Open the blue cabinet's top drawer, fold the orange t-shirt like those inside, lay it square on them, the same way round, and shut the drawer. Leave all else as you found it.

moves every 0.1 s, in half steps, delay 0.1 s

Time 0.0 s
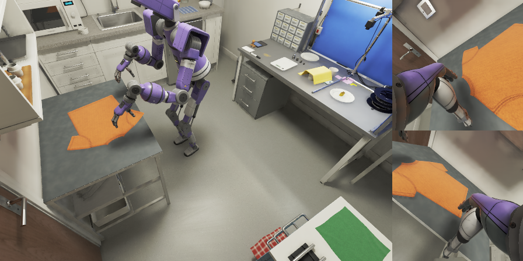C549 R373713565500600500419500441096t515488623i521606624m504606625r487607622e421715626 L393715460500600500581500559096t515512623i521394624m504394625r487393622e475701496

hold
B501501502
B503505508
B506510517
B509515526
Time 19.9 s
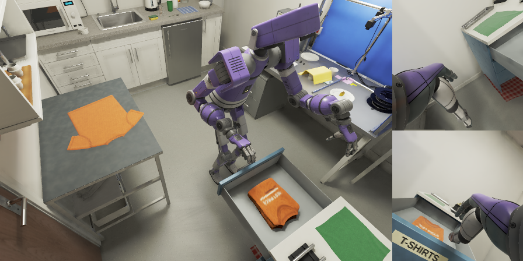C549 R567716387533574442536433435044t515517624i521576626m504576626r487576622e499702491 L689715405500600500449500586096t515512623i521394624m504394625r487393622e661701490

R515486446531500518500
R513488452531500518500
R511488457531500518500
R509490464529500518500
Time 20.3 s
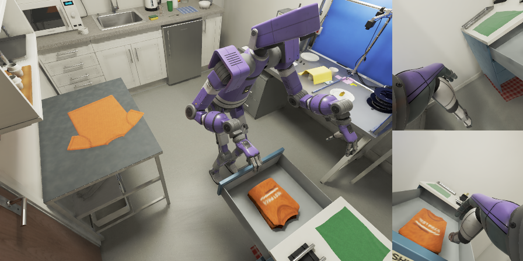C549 R570713375523589460543454422044t515517624i521576626m504576626r487576622e499707464 L689715405500600500449500586096t515512623i521394624m504394625r487393622e661701490

R511488468529500518500
R508490473530500516500
R507492480529500514500
R505494485525500514500
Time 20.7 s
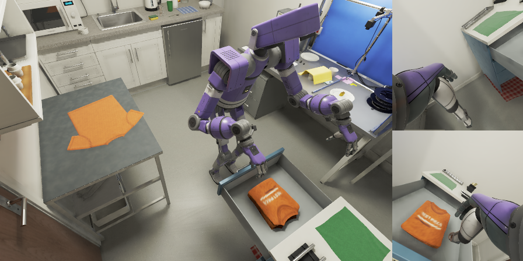C549 R572711369511598481548478415044t515517624i521576626m504576626r487576622e504706441 L689715405500600500449500586096t515512623i521394624m504394625r487393622e661701490

R504496490520500511500
R504496494512500508500
hold
hold
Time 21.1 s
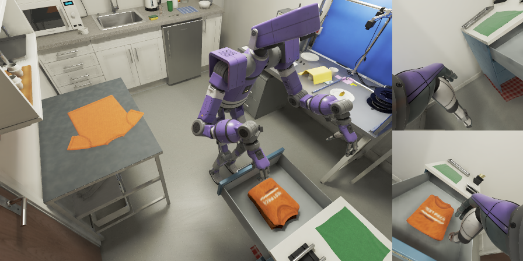C549 R572710367502600496549495413044t515517624i521576626m504576626r487576622e509703429 L689715405500600500449500586096t515512623i521394624m504394625r487393622e661701490

hold
B500499499
B499498497
B498496494
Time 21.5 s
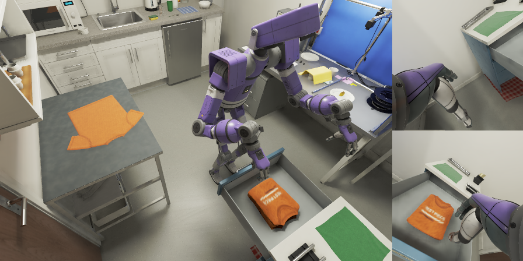C549 R572710367502600496549495413044t515517624i521576626m504576626r487576622e509702429 L688715405500600500450500586096t515512623i521394624m504394625r487393622e661701490

B496493490
B495490487
B494488484
B494486480
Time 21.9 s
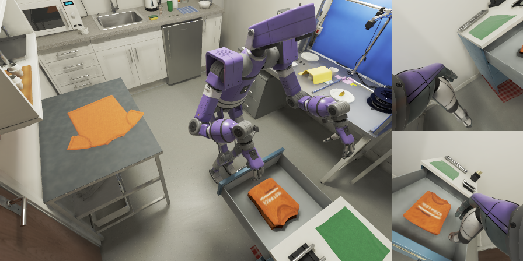C549 R564710367502600496546495411044t515517624i521576626m504576626r487576622e504702431 L682715401500600500452500588096t515512623i521394624m504394625r487393622e657701488

B493484477
B491482475
B490480471
B489478468
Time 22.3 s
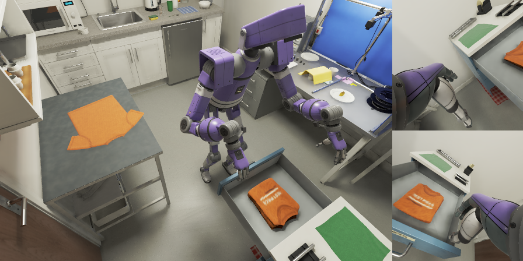C549 R547710367502600496539495408044t515517624i521576626m504576626r487576622e492703435 L666715393500600500459500591096t515512623i521394624m504394625r487393622e649701481

B488476466
B487474463
B486472460
B485471458
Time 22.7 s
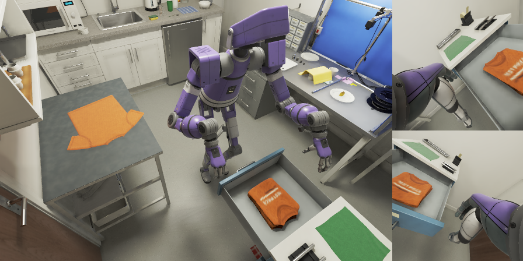C549 R521710370501600495529495405044t515517624i521576626m504576626r487576622e474703443 L642715382500600500469500595096t515512623i521394624m504394625r487393622e635701473

B484469456
B484468454
B483466452
B482466451
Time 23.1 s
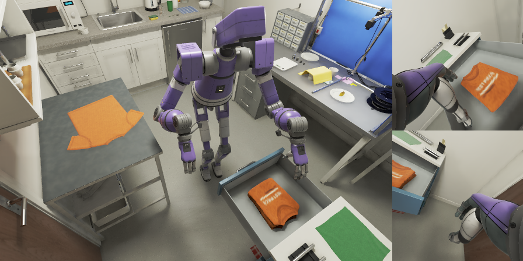C549 R488710378501600495516495401044t515517624i521576626m504576626r487576622e452703456 L610715373500600500482500598096t515512623i521394624m504394625r487393622e616701464

B481465449
R499500503 B481464448
B481462446
B480462445
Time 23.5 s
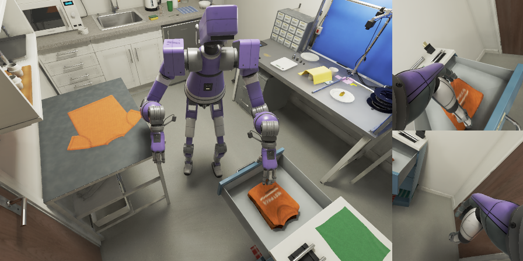C549 R453710392500600495501495400044t515517624i521576626m504576626r487576622e430703474 L573715369500600500497500600096t515512623i521394624m504394625r487393622e593701458

B480461444
B479461443
B480461444
B479460443
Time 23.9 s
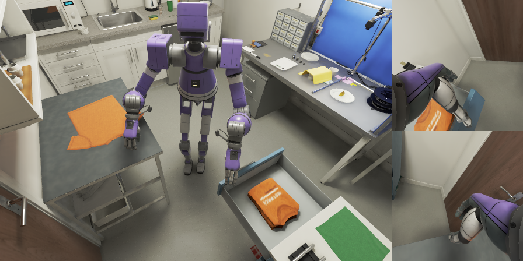C549 R417710413499600495484495401044t515517624i521576626m504576626r487576622e408703498 L532715370500600500514500599096t515512623i521394624m504394625r487393622e566701454

B479460443
B479461444
B480461444
B480461443
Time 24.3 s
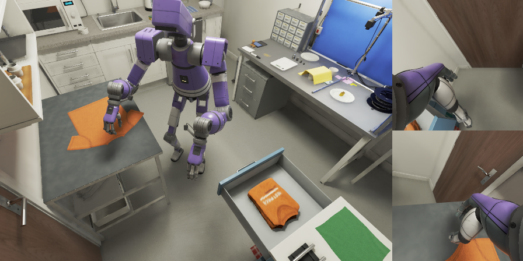C549 R385710441498600495467495406044t515517624i521576626m504576626r487576622e391703526 L491715378500600500531500595096t515512623i521394624m504394625r487393622e539701456

B480462445
B480462446
B481464447
B482465448
